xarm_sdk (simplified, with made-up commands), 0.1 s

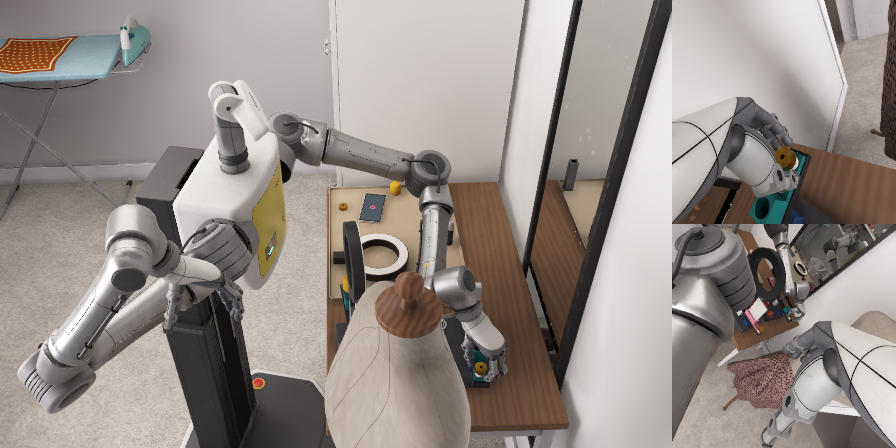R 129 -426 571, -3 -23 -97, 76 63 -17, 104, tips 9 -10 133, 25 112 135, 7 113 135, -11 113 131. L 650 -118 152, -3 1 -100, -87 50 3, 35, tips 14 -25 134, 26 -76 136, 7 -76 135, -11 -44 72. Base. Camera 588 -1190 1515, -19 73 -65, 98 22 -4
right.set_servo_cartesian([129.3, -426.3, 570.8, -169.9, 8.6, 131.4])
right.set_gripper_position(850)
right.move_thumb(8.8, -10.0, 133.0)
right.move_index(24.9, 112.3, 134.9)
right.move_middle(6.5, 112.7, 135.3)
right.move_ring(-11.4, 113.1, 131.3)
left.set_servo_cartesian([650.3, -118.3, 152.0, 178.3, -0.2, -120.0])
left.set_gripper_position(288)
left.move_thumb(14.4, -25.0, 134.0)
left.move_index(25.8, -76.1, 135.6)
left.move_middle(7.1, -76.4, 135.4)
left.move_ring(-10.7, -43.7, 71.6)
base.move(0.0, 0.0, 0.0)

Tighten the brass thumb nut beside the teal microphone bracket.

right.set_servo_cartesian([129.2, -427.5, 570.3, -169.9, 8.5, 131.4])
right.move_thumb(8.8, -9.9, 133.1)
right.move_index(24.9, 112.2, 134.9)
right.move_middle(6.5, 112.7, 135.4)
right.move_ring(-11.4, 113.0, 131.4)
left.set_servo_cartesian([651.0, -120.7, 152.0, 178.9, 0.6, -93.5])
left.move_thumb(14.2, -25.1, 134.0)
left.move_index(25.8, -76.0, 135.7)
left.move_middle(7.1, -76.2, 134.8)
left.move_ring(-10.6, -43.7, 71.7)
base.move(0.0, 0.2, 0.0)
